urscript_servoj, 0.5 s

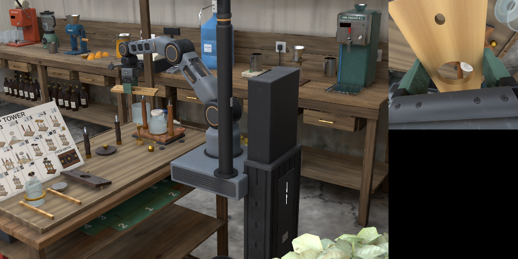R joints 8 40 60 1 78 146, 629 -75 268, 4 1 -100, 44 -90 1, 83. Torso joints 537. Base. Camera -904 1451 833, 57 -75 -34, -80 -60 -4
servoj([0.1356, 0.7023, 1.0397, 0.0126, 1.3637, 2.5429])
rq_move(29)
set_torso([0.537])
set_base([0.000, 0.000, 0.0000])

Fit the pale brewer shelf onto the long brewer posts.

servoj([0.1611, 0.6089, 1.2820, 0.0054, 1.2479, 2.9868])
rq_move(55)
set_base([0.000, 0.000, -0.0002])
